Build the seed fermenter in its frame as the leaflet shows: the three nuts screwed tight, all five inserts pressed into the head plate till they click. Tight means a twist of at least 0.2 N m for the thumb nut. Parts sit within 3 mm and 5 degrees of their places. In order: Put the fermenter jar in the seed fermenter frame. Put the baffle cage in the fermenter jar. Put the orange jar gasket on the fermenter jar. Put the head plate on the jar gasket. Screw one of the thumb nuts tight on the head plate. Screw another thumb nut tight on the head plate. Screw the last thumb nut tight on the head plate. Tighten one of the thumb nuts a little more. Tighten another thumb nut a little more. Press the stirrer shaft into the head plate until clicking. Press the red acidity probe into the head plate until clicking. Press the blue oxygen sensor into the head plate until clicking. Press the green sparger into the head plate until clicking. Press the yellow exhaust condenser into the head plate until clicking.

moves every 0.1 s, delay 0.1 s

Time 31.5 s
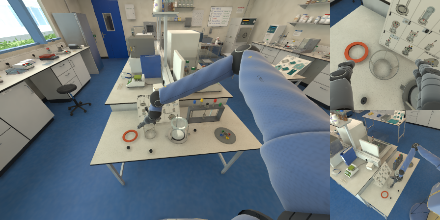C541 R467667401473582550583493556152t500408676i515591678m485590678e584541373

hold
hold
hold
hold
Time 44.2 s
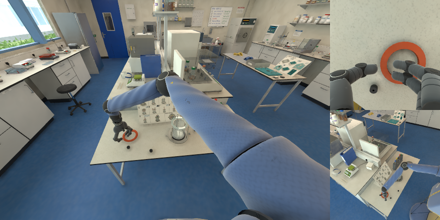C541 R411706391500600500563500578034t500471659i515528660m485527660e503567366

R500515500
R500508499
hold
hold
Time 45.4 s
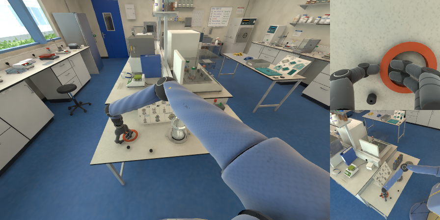C541 R411712391500600499563501578020t500477658i515520660m485520660e502571366

R500501499i500501500m500499500
Rt500501500i500499500
Rt500504499
Rt500505498i500497499m500498499
hold
Rt500504499i500496499m500496499
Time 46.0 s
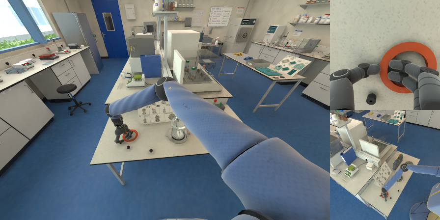C541 R411712391500600499563500577017t500478658i515519659m485518659e502571366

hold
R500498498
R500487498
R500474499
R500465500
R502465499
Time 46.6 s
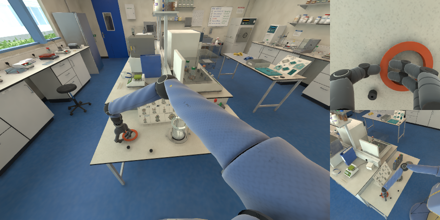C541 R411705391500600500563500578017t500478658i515518660m485518660e504565367

R504465500500501500500
R506465500
R509466500499502499500
R513467500499503499500
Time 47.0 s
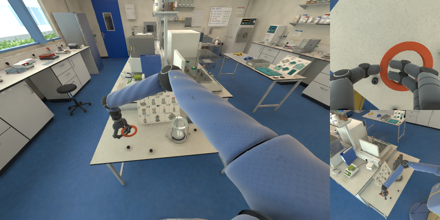C541 R413691391500600500564500577017t500478658i515518660m485518660e509555369

R519467501500504500500
R526467502500506500500
R539466504499509499500
R551466505499511499500
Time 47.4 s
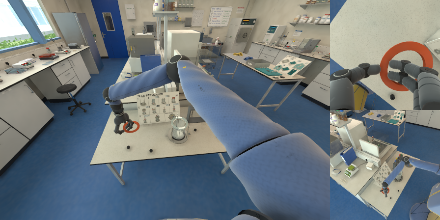C541 R422677392500600500569500572017t500478658i515518660m485518660e522545372

R560469507499513499500
R564473507499514500500
R565476506499514500500
R565476506499514499500t500504499i500495498m500495498
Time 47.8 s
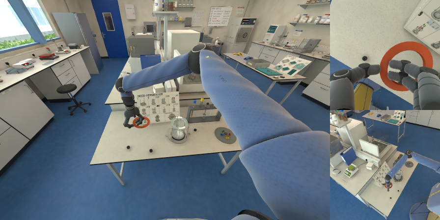C541 R447665395499600500582501558017t500478658i515518660m485518660e549537375

R564475506499514499500
R563476506499514499500
R564477507500514499500e559486492
R564476507500514499500
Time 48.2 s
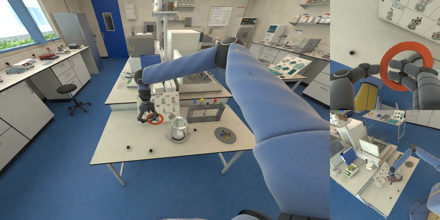C541 R474655398499600500592501540016t500478658i515518660m485517660e576531373

R564476506499514499500
R563479506499514499500e554489484
R559487506499513499500e544480482
R553500505499512499500e535488485
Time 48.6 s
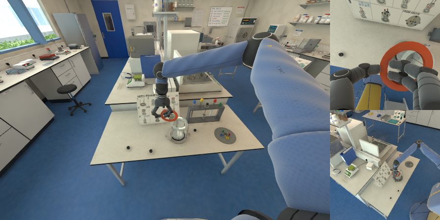C541 R500648401499600500598501521016t500478658i515518660m485517660e599525366

R537518503500508499500e523507493
R521533501500504499500e511521501
R507536500500502499500e501523505
R501529499
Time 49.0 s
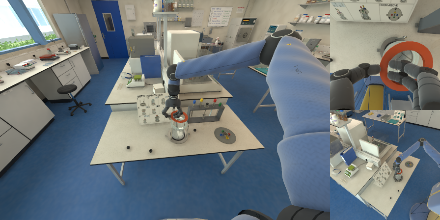C541 R514657403500600499599500511016t500478658i515518660m485517660e605530365

R499515498
hold
R499498498
hold
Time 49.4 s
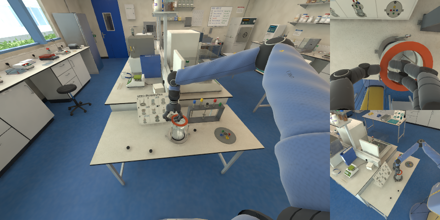C541 R514663402500600499599500510016t500478658i515518660m485517660e605532365

hold
hold
R498499499
R498498499
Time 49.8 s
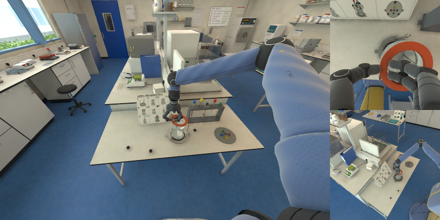C541 R514663403500600499599500510016t500478658i515518660m485517660e605533366

R498498499
hold
hold
hold
R499503499
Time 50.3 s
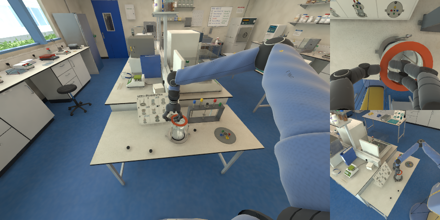C541 R514663403500600499599500510016t500478658i515518660m485517660e605532366

R498508499
R498511499
R499510499
R499509499
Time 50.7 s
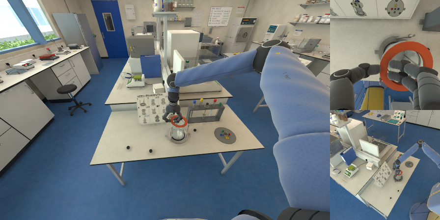C541 R514667403500600499599500510016t500478658i515518660m485517660e604535366

R500508498
R501506498
R501504499
R500503499
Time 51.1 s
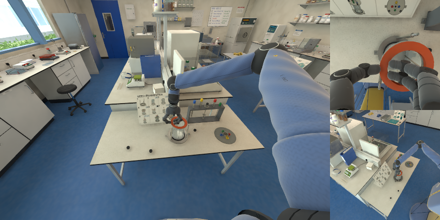C541 R514670403500600499599500510016t500478658i515518660m485517660e604537367

R500504499
R500504499
hold
hold
Rt500502500i500498499m500497499
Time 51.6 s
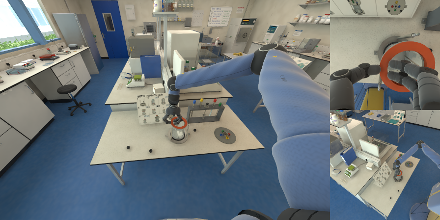C541 R514671403500600499599500510016t500479657i515518660m485517660e604538367

R500501499t500500501i500499500m500499500
R500494499t500498500i500501500m500502500
R500486499t500497501i500503500m500503500
R499478498t500496501i500505500m500504500
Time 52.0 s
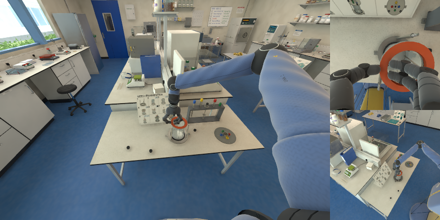C541 R514669403500600499599500510019t500477657i515519660m485519660e605537366

R499476498t500491501i500511500m500511500e501486497
R499484498t500493501i500509500
R499493499
hold
